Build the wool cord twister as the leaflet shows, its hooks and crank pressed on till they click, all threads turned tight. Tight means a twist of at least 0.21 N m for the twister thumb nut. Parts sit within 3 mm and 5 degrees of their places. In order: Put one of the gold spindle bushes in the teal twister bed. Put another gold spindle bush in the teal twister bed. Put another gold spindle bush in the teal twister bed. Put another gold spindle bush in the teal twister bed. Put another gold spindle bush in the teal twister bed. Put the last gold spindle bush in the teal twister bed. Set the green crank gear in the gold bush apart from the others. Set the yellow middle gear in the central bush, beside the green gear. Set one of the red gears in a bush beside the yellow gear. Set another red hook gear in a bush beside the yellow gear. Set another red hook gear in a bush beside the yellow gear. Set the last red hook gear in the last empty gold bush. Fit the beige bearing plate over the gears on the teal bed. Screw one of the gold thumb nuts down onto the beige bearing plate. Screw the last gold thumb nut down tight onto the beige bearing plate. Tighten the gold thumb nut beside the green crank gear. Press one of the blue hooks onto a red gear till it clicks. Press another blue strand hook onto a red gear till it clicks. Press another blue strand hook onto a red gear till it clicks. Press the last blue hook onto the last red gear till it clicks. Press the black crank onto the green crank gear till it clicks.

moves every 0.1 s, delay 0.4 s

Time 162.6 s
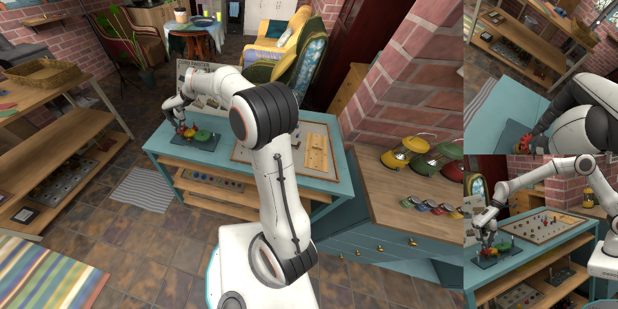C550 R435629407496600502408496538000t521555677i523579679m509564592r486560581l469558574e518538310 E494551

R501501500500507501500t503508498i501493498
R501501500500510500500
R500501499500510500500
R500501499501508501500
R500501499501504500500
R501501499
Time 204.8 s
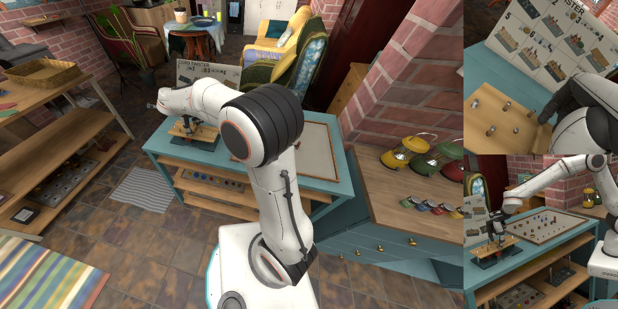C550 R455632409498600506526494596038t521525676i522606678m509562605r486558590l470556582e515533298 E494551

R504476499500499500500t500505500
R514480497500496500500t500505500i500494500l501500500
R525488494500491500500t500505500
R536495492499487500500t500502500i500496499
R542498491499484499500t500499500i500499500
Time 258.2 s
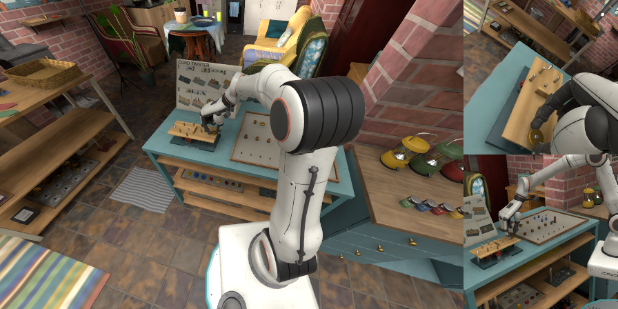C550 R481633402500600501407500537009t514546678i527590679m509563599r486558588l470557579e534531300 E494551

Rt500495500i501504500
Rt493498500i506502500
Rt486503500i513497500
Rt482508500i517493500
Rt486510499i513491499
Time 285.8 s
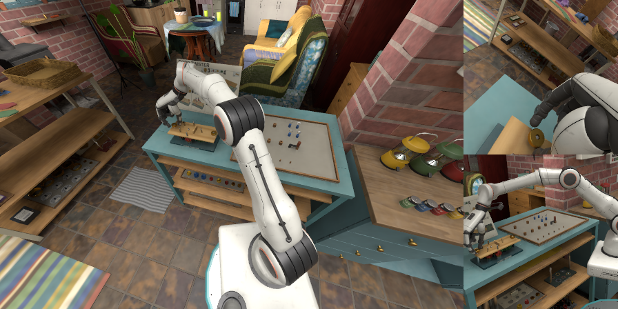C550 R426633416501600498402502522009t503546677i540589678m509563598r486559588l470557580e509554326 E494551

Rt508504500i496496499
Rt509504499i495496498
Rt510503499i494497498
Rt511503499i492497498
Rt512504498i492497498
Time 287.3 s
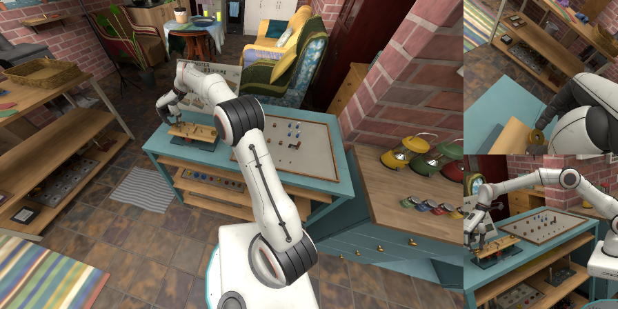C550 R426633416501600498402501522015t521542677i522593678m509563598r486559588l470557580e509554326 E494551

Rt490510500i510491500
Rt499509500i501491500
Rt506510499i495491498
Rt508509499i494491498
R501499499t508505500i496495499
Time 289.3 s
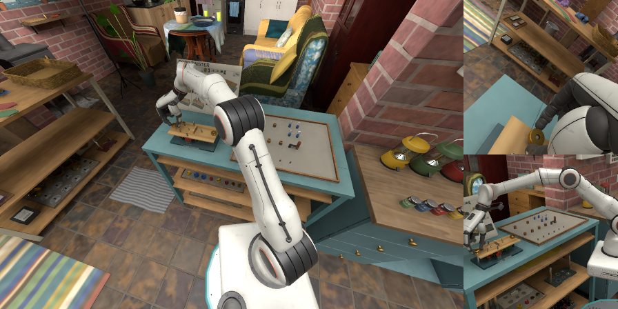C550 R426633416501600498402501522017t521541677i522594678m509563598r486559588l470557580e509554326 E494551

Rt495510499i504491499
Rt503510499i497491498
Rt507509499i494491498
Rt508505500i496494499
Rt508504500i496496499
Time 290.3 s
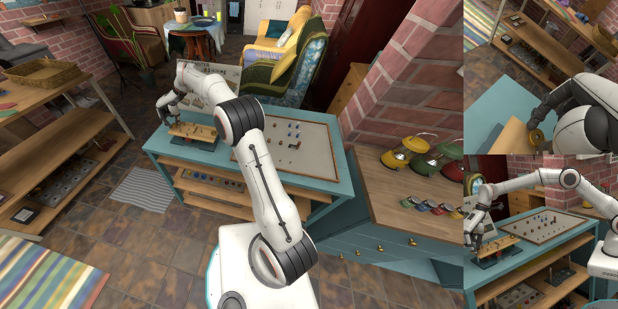C550 R426633416501600498402501522002t506550677i536584678m509563598r486559588l470557580e509554326 E494551

Rt512507498i493494498
Rt510508498i494493498
Rt505499500i497501500
Rt502496500i498504500
Rt501495500i500504500
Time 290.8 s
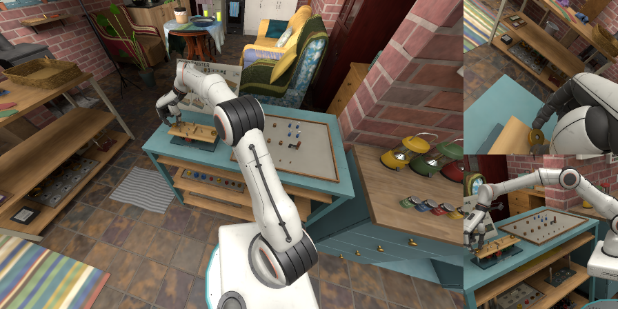C550 R426633416501600498402501522010t517545677i526590678m509563598r486559588l470557580e509554326 E494551

Rt495497500i504503500
R501499499t488501500i512499500
Rt482506500i517494500
Rt484509500i516491500
Rt492510499i508491499
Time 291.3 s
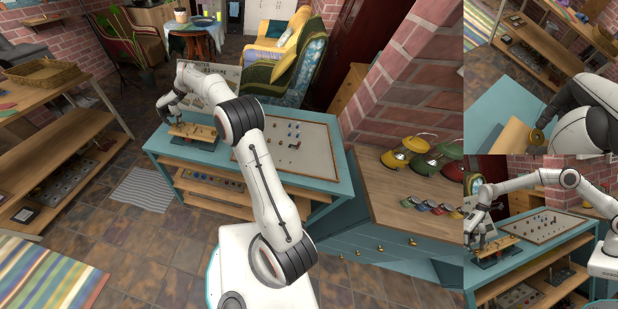C550 R426633416501600498402502522017t520540677i523595678m509563598r486559588l470557580e509554326 E494551

Rt501510499i499491499
Rt507510499i495490498
Rt509506500i495493499
Ri496496499
Rt508504499i495497498
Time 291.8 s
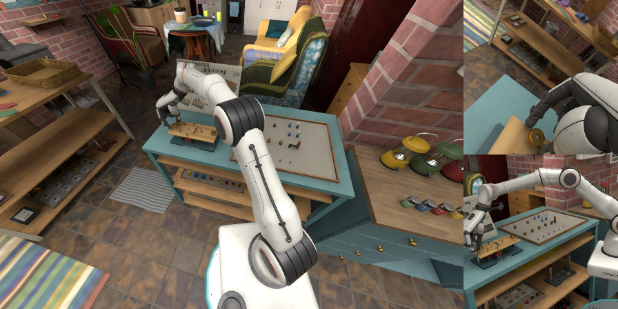C550 R426633416501600498402502522001t502551677i541584678m509563598r486559588l470557580e509554326 E494551

Rt509503499i494497498
Rt511503499i493497498
Rt512504499i492497498
Rt513505498i493496498
Rt512506498i493494498
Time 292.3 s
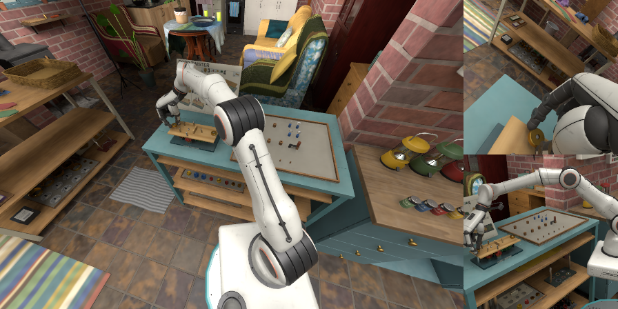C550 R426633416501600498402502522002t506550677i536584678m509563598r486559588l470557580e509554326 E494551

Rt511507498i494493498
Rt506499500i495501500
Rt504497499i498503499
Rt501495499i499504499
Rt498496500i502503500
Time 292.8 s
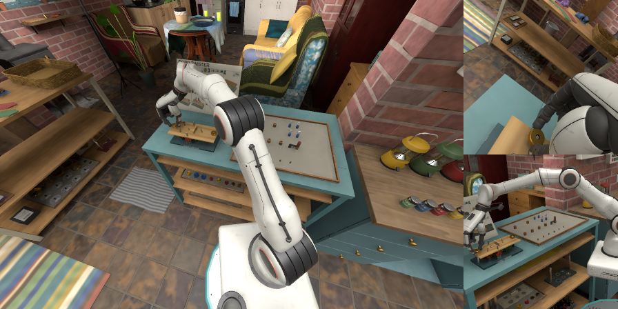C550 R426633416501600498402501522011t518545677i524590678m509563598r486559588l470557580e509554326 E494551

Rt490499500i509501500
Rt484505500i516496500
Rt482509500i517492500
Rt489510500i511491500
Rt497509500i502491499
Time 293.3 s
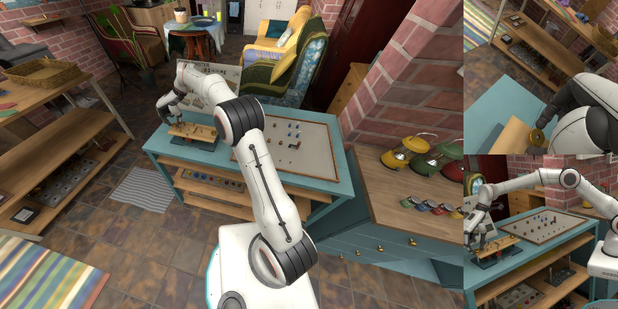C550 R426633416501600498402502522018t518540677i525595678m509563598r486559588l470557580e509554326 E494551

Rt505510499i496490498
R501499499t507509499i494491498
Rt508505500i496495499
Rt508504500i496496499
Rt509503499i495497498
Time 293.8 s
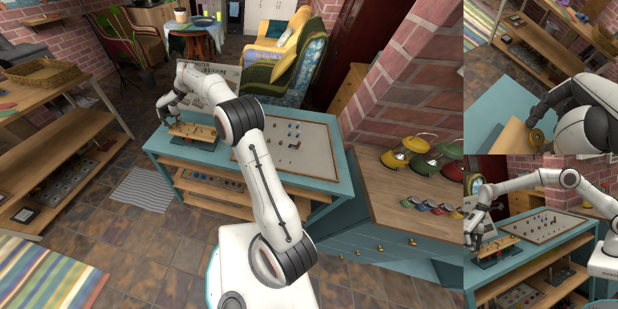C550 R426633416501600498402502522000t502552677i540582677m509563598r486559588l470557580e509554326 E494551

Rt511503499i494497498
Rt512504498i493497498
Rt513505498i492496498
Rt513506498i492495498
Rt512507498i493494498
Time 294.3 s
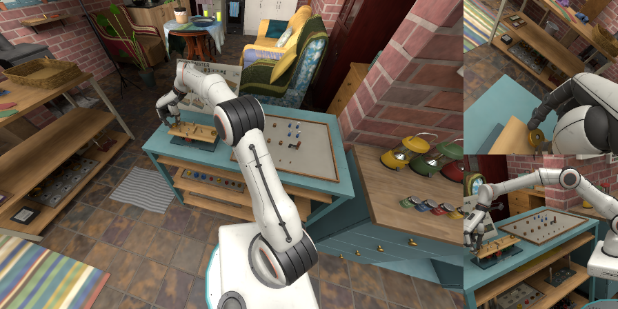C550 R426633416501600498402501522004t507549677i535585678m509563598r486559588l470557580e509554326 E494551

Ri495493498
Rt504498500i497502500
Rt502495500i499504500
Rt500495500i501504500
Rt494497500i506502500
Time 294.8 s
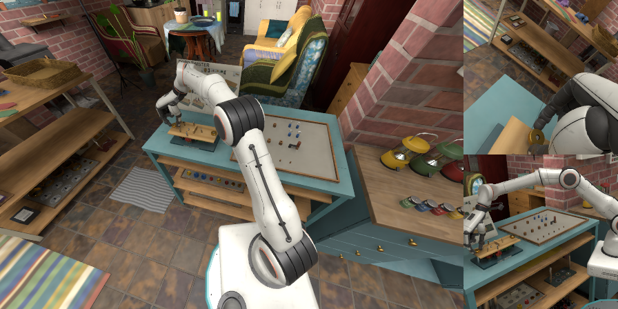C550 R426633416501600498402501522011t520545677i522591678m509563598r486559588l470557580e509554326 E494551

Rt486502500i513498500
Rt482508500i517493500
Rt485510500i514491500
Rt494510499i506491499
Rt502510499i498491498
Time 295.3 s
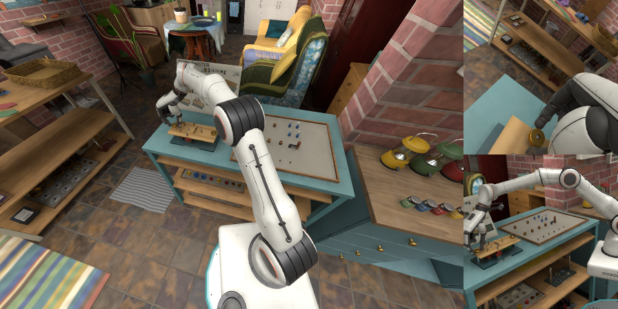C550 R426633416501600498402502522016t511541677i532593678m509563598r486559588l470557580e509554326 E494551

Rt507510499i494491498
Rt508506500
R501499499t508504500i496496499
Rt509504499i496497498
Rt510503499i494497498
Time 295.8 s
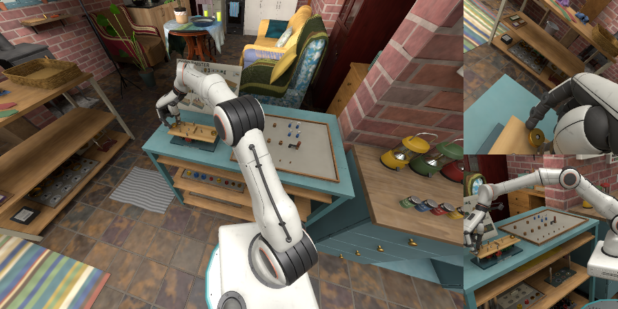C550 R426633416501600498402502522000t503553677i539582678m509563598r486559588l470557580e509554326 E494551

Rt511503499i493497498
Rt512504498i492497498
Rt513505498i492495498
Rt512506498i493494498
Rt511508498i495493498
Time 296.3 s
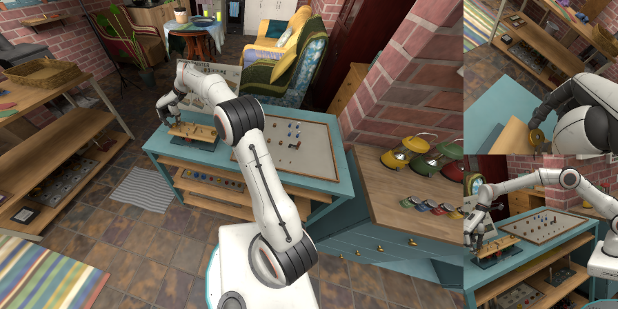C550 R426633416501600498402501522005t508549677i534586678m509563598r486559588l470557580e509554326 E494551

Rt505499500i496501500
Rt503497500i498503500
Rt501495500i499504500
Rt497496500i504503500
Rt489500500i510500500
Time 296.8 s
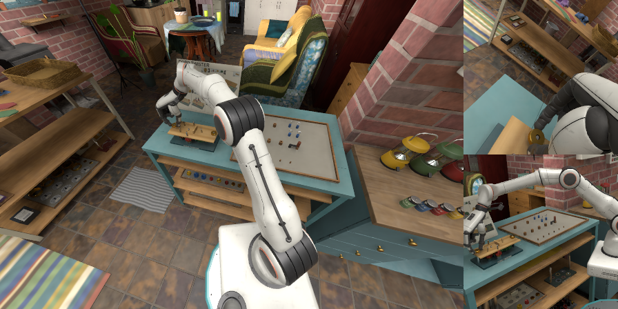C550 R426633416501600498402501522011t520544677i523591678m509563598r486559588l470557580e509554326 E494551

Rt483506500i516495500
Rt483510499i516491499
Rt490510499i509491499
Rt499509500i501491499
Rt506509500i496491499
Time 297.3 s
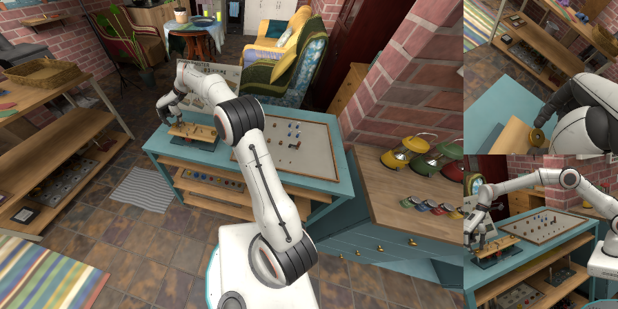C550 R426633416501600498402502522015t511542677i532593678m509563598r486559588l470557580e509554326 E494551

Rt508509499i495491498
Rt508505500i496495499
Rt509503499i496496498
Rt510503499i495497498
Rt511503499i493497498
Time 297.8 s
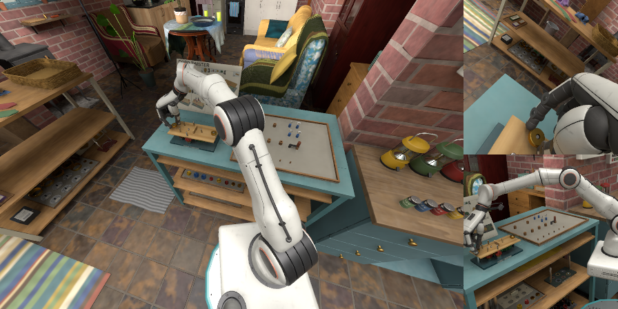C550 R426633416501600498402502522000t503553677i539582678m509563598r486559588l470557580e509554326 E494551

Rt512504499i492497498
Rt513504498i492496498
Rt512506498i492495498
Rt511507498i493493498
Rt509508498
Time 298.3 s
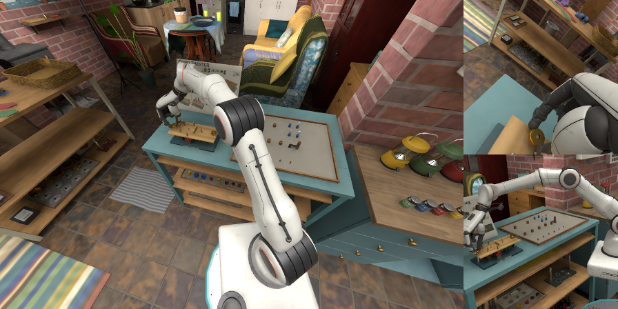C550 R426633416501600498402501522006t510548677i532587678m509563598r486559588l470557580e509554326 E494551

Rt504498500i498502500
Rt502495499i500504499
Rt499495499i501504499
Rt492498500i507502500
R501499499t485503500i514497500
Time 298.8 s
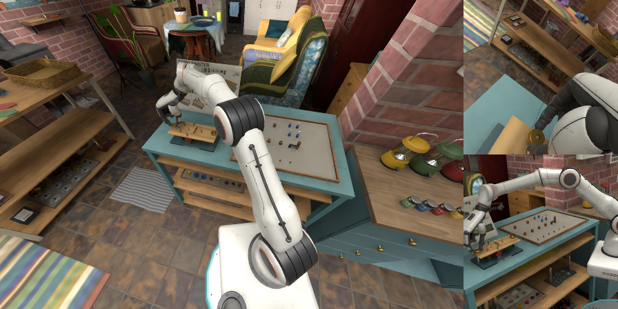C550 R426633416501600498402501522011t521544677i522591678m509563598r486559588l470557580e509554326 E494551

Rt482508500i517492500
Rt487510500i513490500
Rt495510500i504491500
Rt503510500i497491499
Rt507510499i494491498
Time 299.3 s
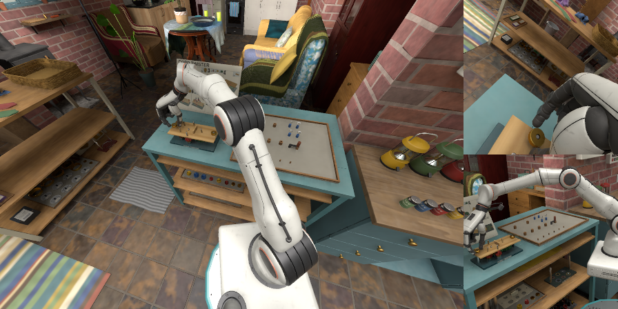C550 R426633416501600498402502522013t507543677i536591678m509563598r486559588l470557580e509554326 E494551

Rt509505500i496495498
Ri496496498
Rt509503499i495497498
Rt510503499i494497498
Rt512503498i493497498
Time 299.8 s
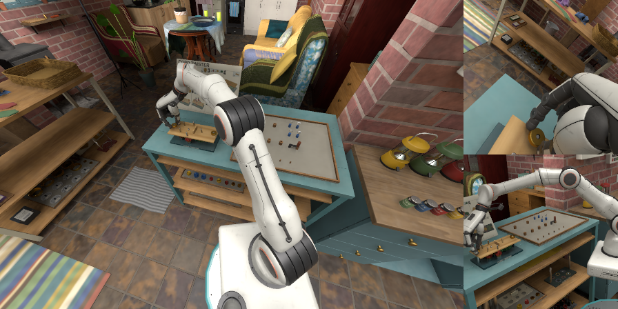C550 R426633416501600498402502522000t504553677i538582678m509563598r486559588l470557580e509554326 E494551

Rt512504498i492496498
Rt513505498i492495498
Rt512507498i493494498
Rt510508498i495493498
Rt505499500i497501500
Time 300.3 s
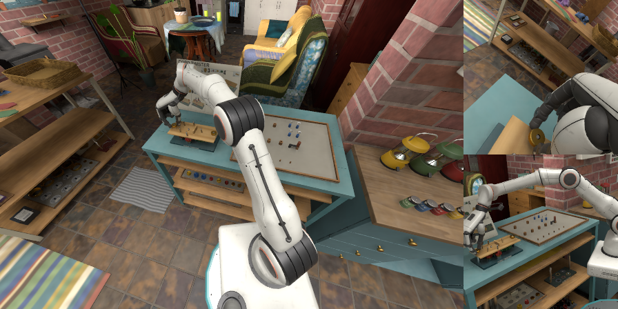C550 R426633416501600498402502522007t511547677i531588678m509563598r486559588l470557580e509554326 E494551

Rt502496500i498504500
Rt501495500i500504500
Rt495497500i504502500
Rt488501500i512499500
Rt482506500i517494500
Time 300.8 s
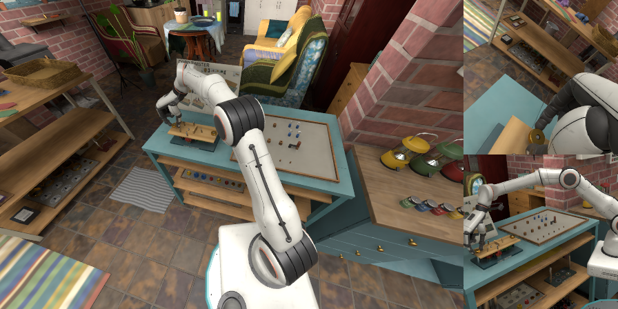C550 R426633416501600498402501522013t521543677i522593678m509563598r486559588l470557580e509554325 E494551

Rt484509500i516491500
Rt492510499i508491499
Rt501510499i500491498
Rt507510499i495491498
Rt508506500i494493499
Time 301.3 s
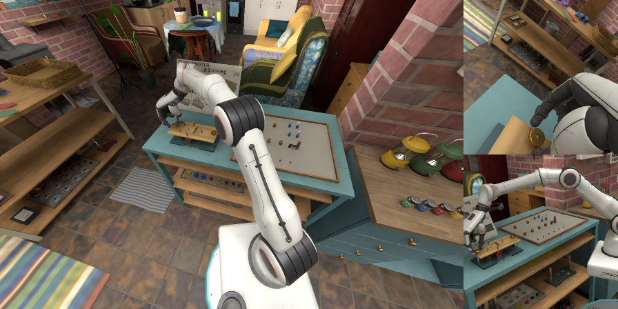C550 R426633416501600498402502522008t502547677i542588679m509563598r486559588l470557580e509554326 E494551

R501499499
Rt508504500i496496499
Rt509504499i496496498
Rt510504499i495497498
Rt511504499i494497498
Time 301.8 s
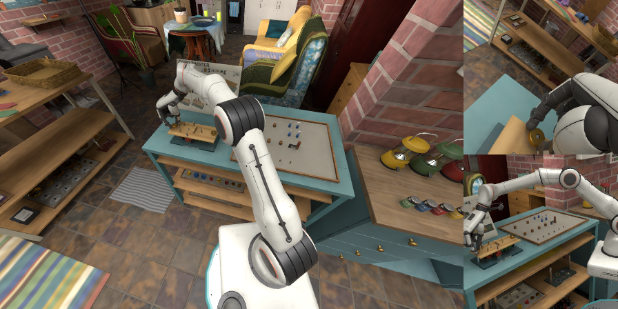C550 R426633416501600498402501522000t504552677i538582678m509563598r486559588l470557580e509554326 E494551

Rt511504499i493496498
Rt511505498i494495497
Rt510506498i495494498
Rt504499500i497501500
Rt502497500i499503500
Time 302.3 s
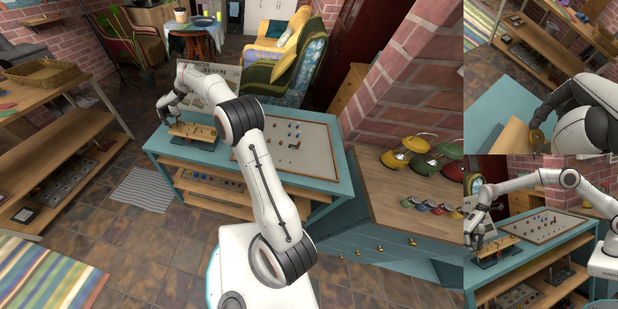C550 R426633416501600498402501522008t512547677i531588678m509563598r486559588l470557580e509554326 E494551

Rt499495500i500505500
Rt497496499i502503499
Rt493500500i507500500
Rt488505500i511495500
Rt487508500i512492500
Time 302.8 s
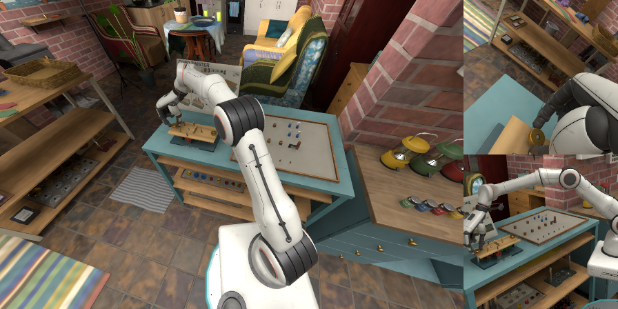C550 R426633416501600498402502522015t516542677i528594678m509563598r486559588l470557580e509554326 E494551

Rt492509500i508492500
Rt499509500i501492499
Rt506509499i496491498
Rt508509499i494491498
Rt508505500i496495499
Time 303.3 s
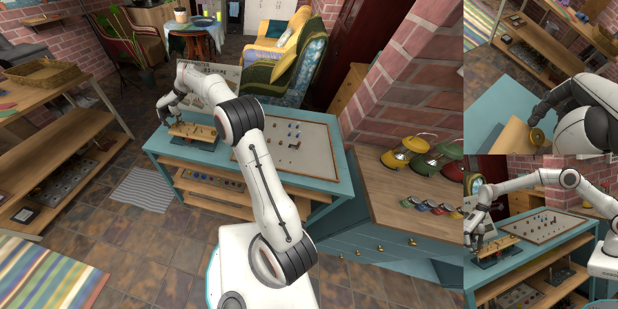C550 R426633416501600498402502522004t501549677i542586678m509563598r486559588l470557580e509554326 E494551

hold
hold
Rt507505499i497495498
Rt507505499
Ri496496498
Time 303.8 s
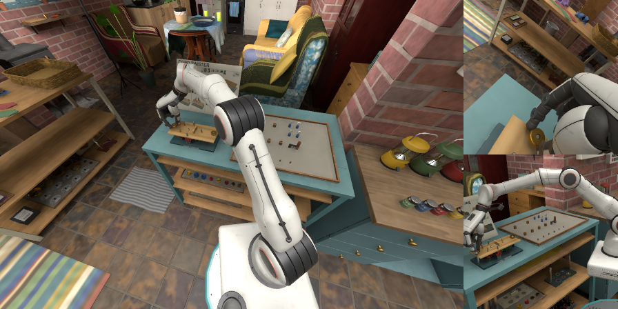C550 R426633416501600498402502522000t504552677i538582678m509563598r486559588l470557580e509554326 E494551

Rt507505499
hold
Rt507506499
Rt504506499
Rt500502500i501499499
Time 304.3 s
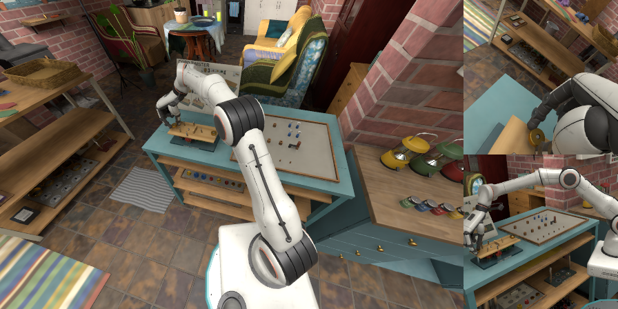C550 R426633416501600498402502522002t506550677i536584678m509563598r486559588l470557580e509554326 E494551

Rt497498500i504503500
Rt498496500i502505500
Rt503494500i497507500
Rt510493500i490507500
Rt515494500i486506500
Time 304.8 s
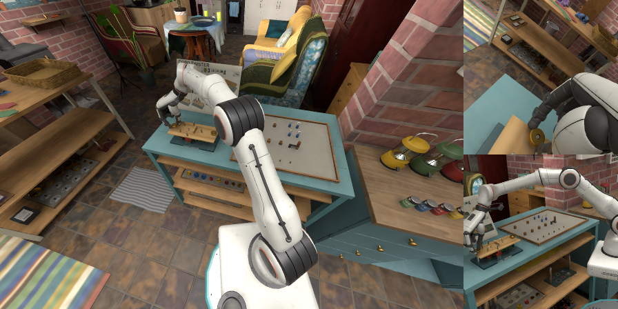C550 R426633416501600498402501522004t505549677i538586678m509563598r486559588l470557580e509554326 E494551

Rt499500500i501500500
R501499499t498500500i501499500m500499502r500499502l500499501
Rt504498500i496500500m500499506r500498505l500500502
Rt510496499i490501500m500499507r500498505l500500502
Rt509509500i492503500r499499504l500499504
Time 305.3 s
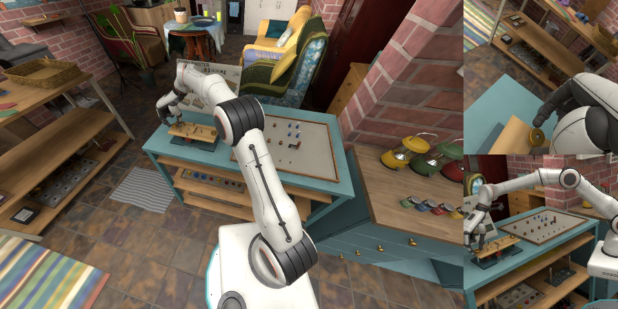C550 R426633416501600498402502522017t516541677i528595678m509563598r486559588l470557580e509554326 E494551

Rt503506500i496498500
Rt501505500i499496500
Rt501500499
Ri500498500l501500500
Rt500506499i500497499m500500499r500500499l501500499
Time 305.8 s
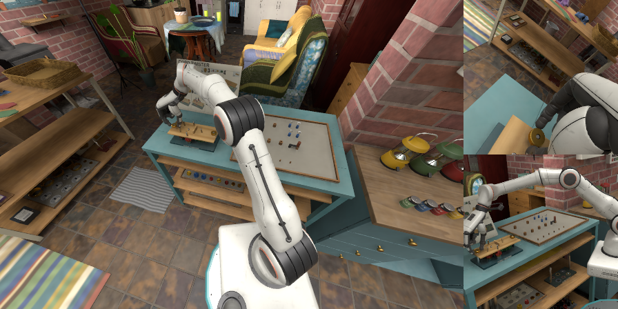C550 R426633416501600498402502522013t521545677i522596678m509562606r486557594l469556584e509554326 E494551

Rt501510498i501493498m500500495r500500496l501501496
hold
Rm500500495r500500496l501501496
Rm500500495r500500496l501501496
Rt500508498r500501496
Rm500500496r500501496l500501497
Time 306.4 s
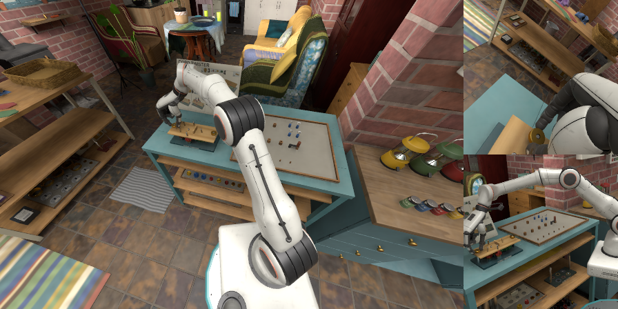C550 R426633416501600498402502522010t521546677i522592678m509562602r486557591l470556581e509554326 E494551

Rm500500496r500501496l500501497
hold
Rm500500496r500501496l500501497
Rm500501496l500501497
hold
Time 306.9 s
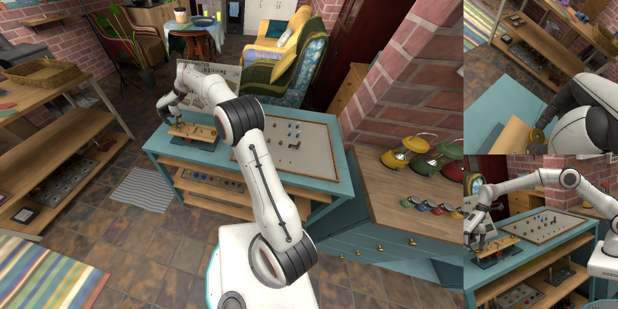C550 R426633416501600498402502522010t521546677i522592678m510562595r486558585l469558576e509554326 E494551

Rm500502498r499502498
hold
hold
Rr500502499
hold
hold
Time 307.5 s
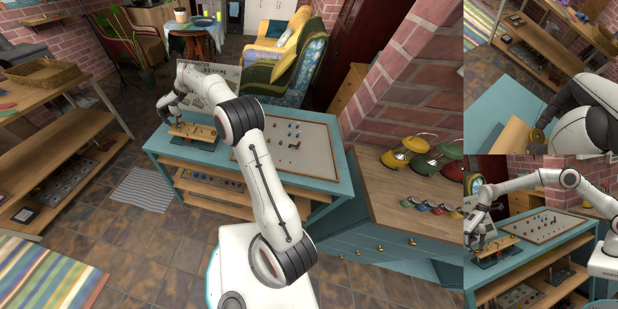C550 R426633416501600498402502522011t521546677i522592678m510564589r486561580l469559572e509554326 E494551

Rt501506499m500500501r500499501l500500501
Rt500497500i500503500m500500503r500499503l500499502
Rt499495500i501505500m500499504r500499504l501499503
Rt493497500i506504500m500499504r500499503l501499503
Rt486502500i513499500m500500503r500499503l501500503
Rt482507500i517493500m500500503
Rt485509500i514491500r500500502
Rt494509500i506491500m500500502r500500502l500500501
Rt503510499i499491499
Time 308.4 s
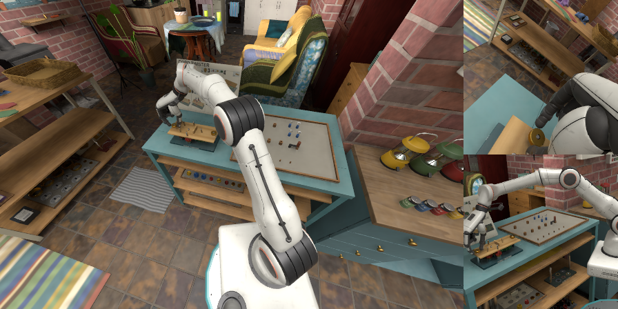C550 R426633416501600498402502522016t514542677i528596678m510563594r486559584l469558576e509554326 E494551

Rt508511499i495490498m500500502l501499501
Rt508506500i495494499r500500501
Rt508504500i496496499l501500501
Rt509504499i496497498
Rt510504499i495497498l500500501
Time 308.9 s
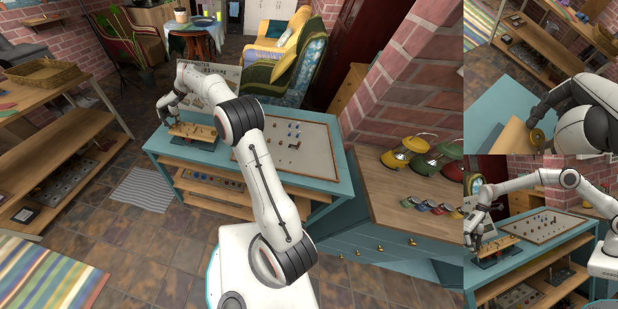C550 R426633416501600498402502522000t503554677i540583677m510564597r486559587l469558578e509554326 E494551

Rt511504498i493498498r500500501
Rt513504498i492497498m500500501
Rt513505498i492496498
Rt513507498i493495498
Rt511508498i494494498
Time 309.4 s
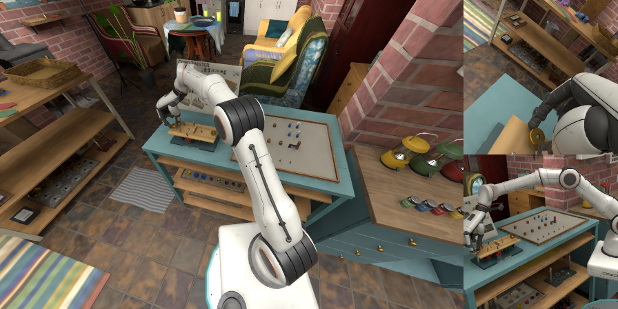C550 R426633416501600498402502522004t507550677i534587678m510563598r486559588l469558579e509554326 E494551

Rt506500500i496502500
Rt503497499i498504500
Rt501496499i499505500
Rt497497500i503503500
Rt489500500i510500500
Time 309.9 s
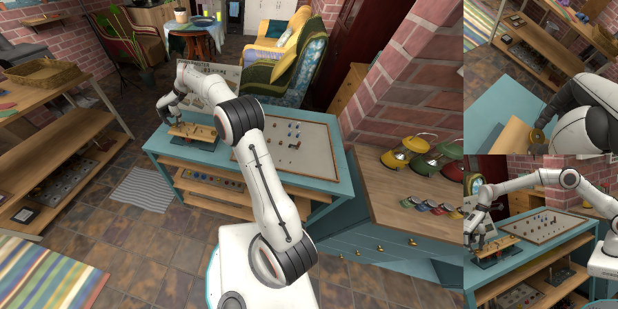C550 R426633416501600498402501522012t520545677i522592678m510563599r486559588l469557580e509554326 E494551

Rt483506500i516495500
Rt483510500i517491500
Rt490510500i509491500
Rt499510500i501491499
Rt506510499i495491498
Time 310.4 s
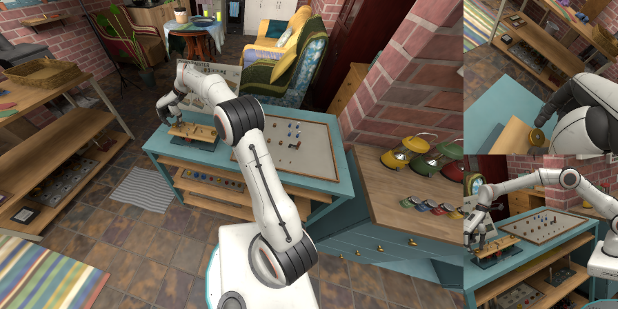C550 R426633416501600498402502522015t510543677i532595678m510563599r486559588l469557580e509554326 E494551

Rt508509499i495491498
Rt508505500i496496499
Rt509504500i496497499
Rt510503499i495498498
Rt511503498i494498498
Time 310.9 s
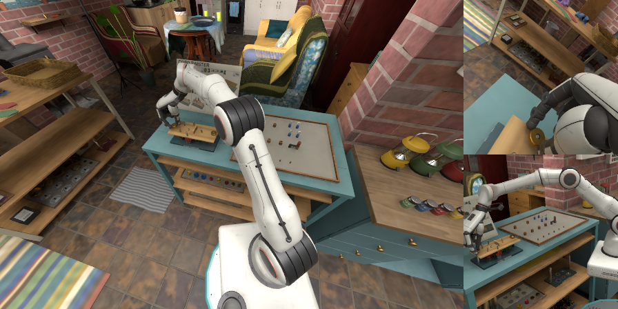C550 R426633416501600498402502522000t503554677i538583678m510563599r486559588l469557580e509554326 E494551

Rt512504498i493497498
Rt513505498i492496498
Rt513506498i492495498
Rt512508498i493494498
Rt510509497
